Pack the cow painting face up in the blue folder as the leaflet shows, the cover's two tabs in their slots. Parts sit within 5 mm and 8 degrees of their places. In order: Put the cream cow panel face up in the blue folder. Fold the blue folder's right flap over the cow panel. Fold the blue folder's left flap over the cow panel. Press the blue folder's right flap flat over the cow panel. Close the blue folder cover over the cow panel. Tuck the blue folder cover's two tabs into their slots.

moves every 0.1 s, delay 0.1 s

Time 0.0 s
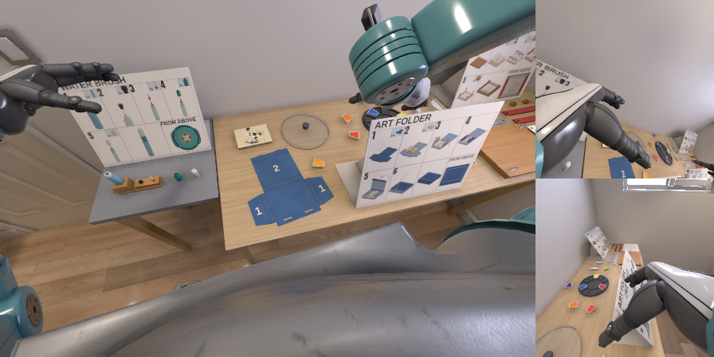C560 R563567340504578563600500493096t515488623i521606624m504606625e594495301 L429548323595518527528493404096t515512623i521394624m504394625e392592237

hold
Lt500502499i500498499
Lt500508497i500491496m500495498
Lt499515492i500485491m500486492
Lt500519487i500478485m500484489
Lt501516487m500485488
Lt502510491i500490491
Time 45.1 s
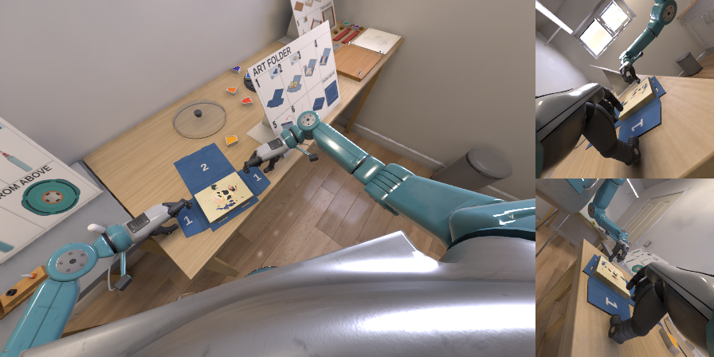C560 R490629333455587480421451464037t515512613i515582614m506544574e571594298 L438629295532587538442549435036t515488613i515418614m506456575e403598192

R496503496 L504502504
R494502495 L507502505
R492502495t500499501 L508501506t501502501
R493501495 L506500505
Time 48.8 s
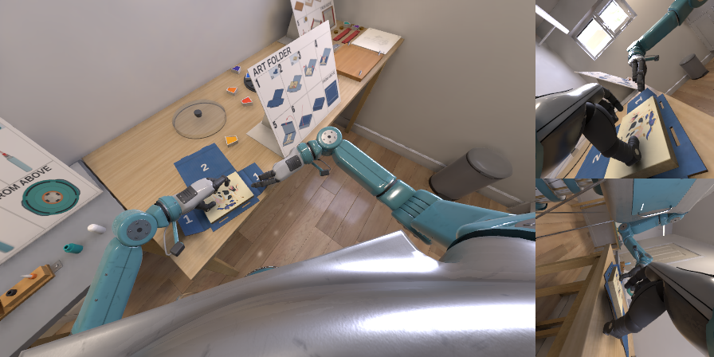C560 R497626324430570515445460427051t515501624i515591625m506544574e586599283 L464625311533587538442550435036t515488612i515418614m506456575e417609210

R497504491509497507500
R493500493 Lt501505503
R491492495 L501511501500500499500t501507503
R491485495 Lt501508503
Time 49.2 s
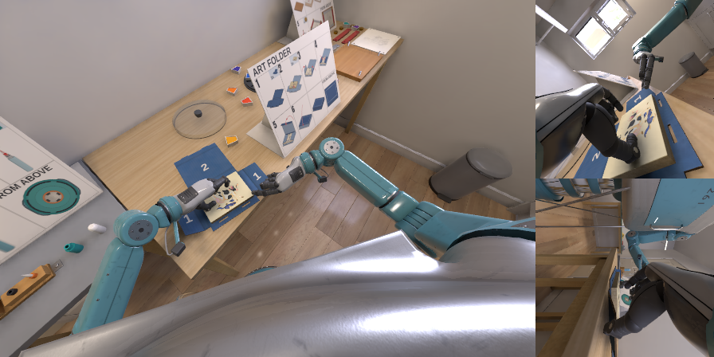C560 R495627320423560521452466419052t515501624i515591625m506544574e587601278 L464626311532587537442549435032t515485611i515418614m506456575e417609211

R491483494 Lt501509503
R489484493 Lt501510503
R486486491
R484489490t499503500 Lt501511503
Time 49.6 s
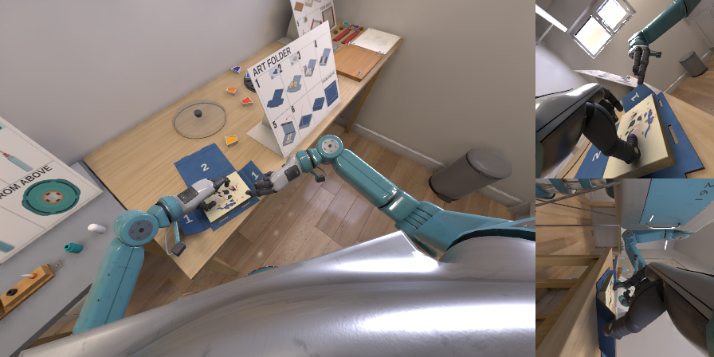C560 R492620317423560521451466420053t516500624i515591625m506544574e587601278 L464625311531587537442549434033t515485612i515418614m506456575e418609211

R484493489 Lt501512503
R485497490t499505501
R486500491
R486502492t500505501 L501513500t501512502
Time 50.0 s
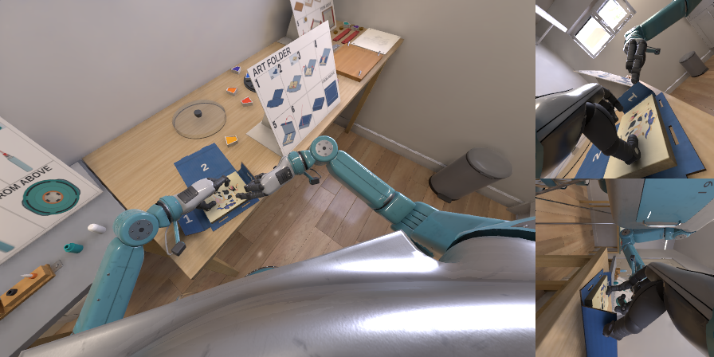C560 R485617313423560521451466420053t514500624i515591625m506544574e585602278 L464625311531587537442549434034t515486612i515418614m506456575e418609211

R487503491
R488504492
R489505493t501504500 Lt501512501
R491506495
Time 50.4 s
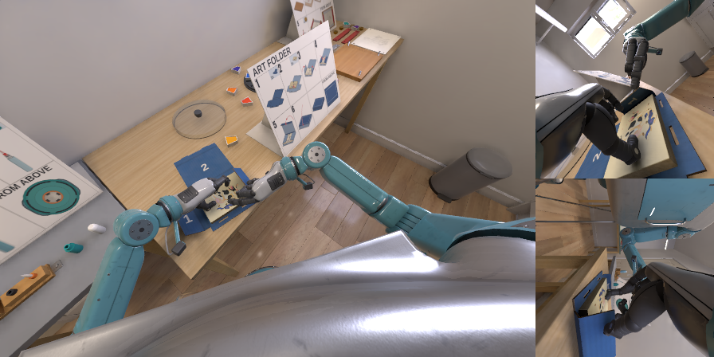C560 R480618309423560521451466420052t514501624i515591625m506544574e582604277 L464625311531587538442549434035t515487612i515418614m506456575e418609211

R492507496 Lt501512501
R494508497 Lt501511501
R495508498t502503501 Lt501511501
R497507499t503502501 Lt501511501
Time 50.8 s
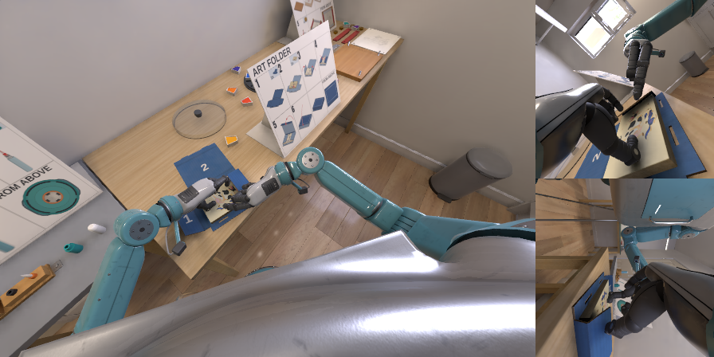C560 R477620306423560521452466419050t513503624i515591625m506544574e580605276 L464625311531587538442549434035t515487611i515418614m506456575e418609211

R498506500t504501501 Lt501511501
R499506500t504499500 Lt501511500
R500506495503503499500 L500510499t501510500
R502506491505505498500t505497500 L500507499
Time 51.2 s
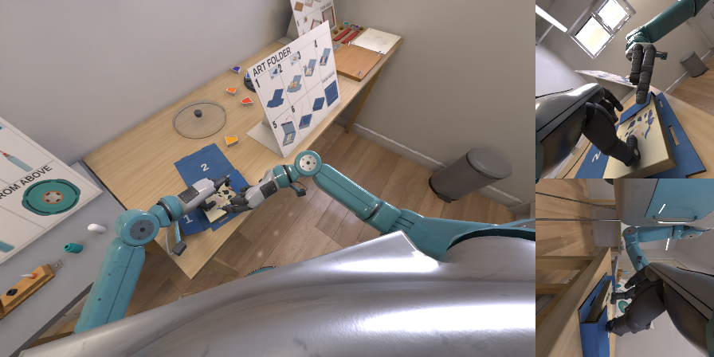C560 R476622306423560521452466419047t513505625i515591625m506544574e579605275 L464626311531587538442549434035t514487610i515418614m506456575e418609211

R501512492504504498500t506497500 L499504499t501510500
R500517496t507497500 L499501499
R500516499t510496500 L499500499
Rt515496500 Lt502508500
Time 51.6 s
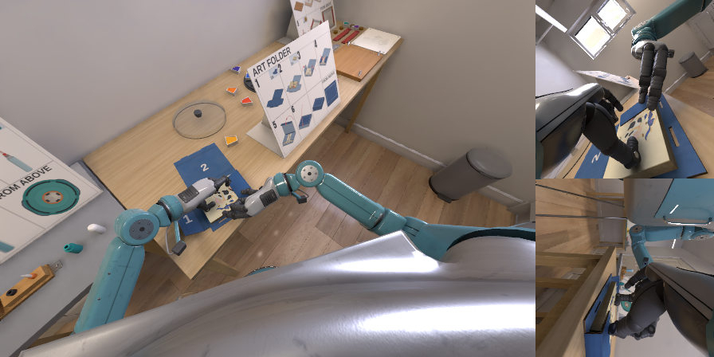C560 R477625303425559529447472420049t506504624i515591625m506544574e582606271 L465625311532587537442549435039t514491610i515418614m506456575e417609211

hold
Rt519495501 Lt501506501
Rt521494501 Lt501504500
Rt523494501 L497500499t501505500
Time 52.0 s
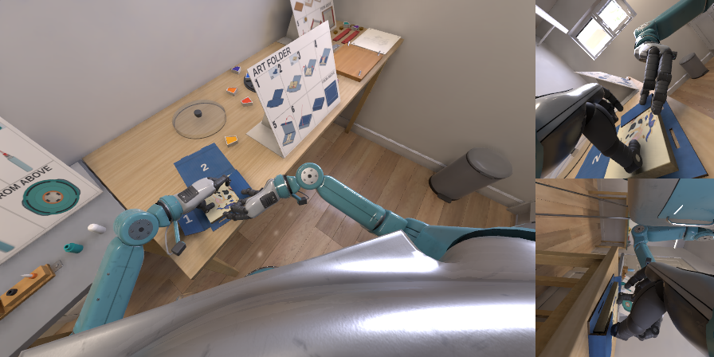C560 R477626303425559530447474420048t504505623i515591625m506544574e582606270 L465625311532587538442550435043t515495610i515418614m506456575e417609211

R499508501t524494501 L494495497t501504500
R499508501t524494501 L487489492t500504500
Rt525494501 L477485484t499496502
Rt525494501 L468487476t499492502e476485473
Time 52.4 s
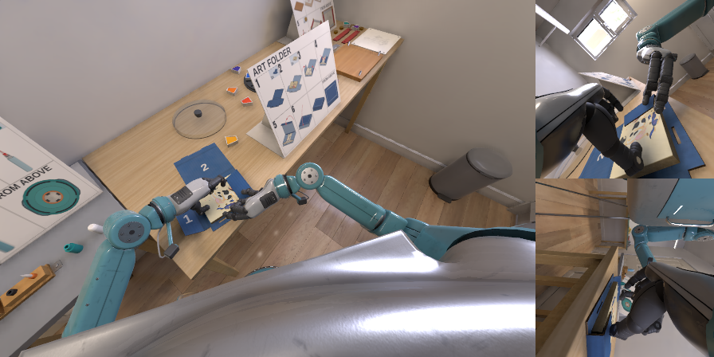C560 R477625303425559530447474420049t506504623i515591625m506544574e582606270 L461621308532587538443550435047t516499610i515418614m506456575e415608209

Rt526493500 L462492471t500491502e474480465
L462500471t500494502
Rt526494499 L465509474
L474516479
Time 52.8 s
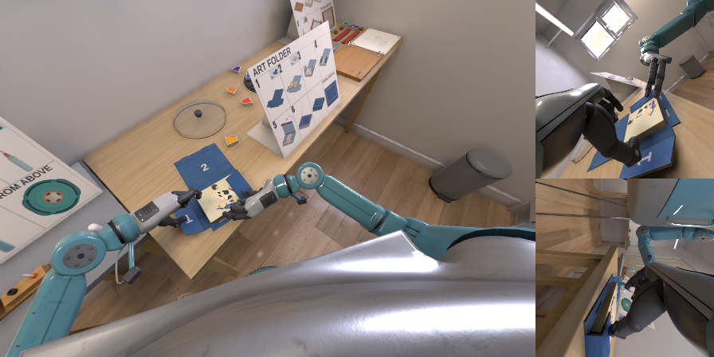C560 R477625303425559530447474419050t507503624i515591625m506544574e582606271 L446619296532587538443550435037t515490613i515418614m506456575e405600197

Rt526494499 L485521486
Rt527494499 L496521494
L505516500
Rt528493499 L509509504
